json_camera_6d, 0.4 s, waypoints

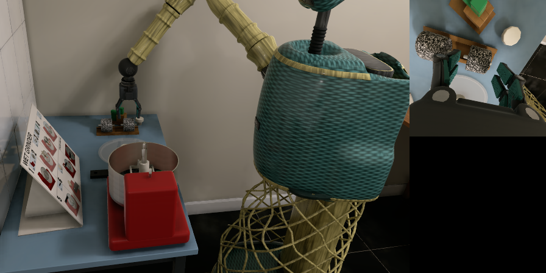R -366 -108 1738, -9 87 48, 97 -4 26, 77. Base. Camera 861, 9 -88 -47
{"arm": {"position": [-0.366, -0.108, 1.738], "rotation": [-0.244, -0.483, 0.841, 0.965, -0.040, 0.258], "gripper": 0.077}, "base": [0.000, 0.000, 0.000]}

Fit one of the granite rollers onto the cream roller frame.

{"arm": {"position": [-0.368, -0.088, 1.748], "rotation": [-0.244, -0.482, 0.841, 0.965, -0.039, 0.258], "gripper": 0.077}, "base": [0.000, 0.000, 0.000]}
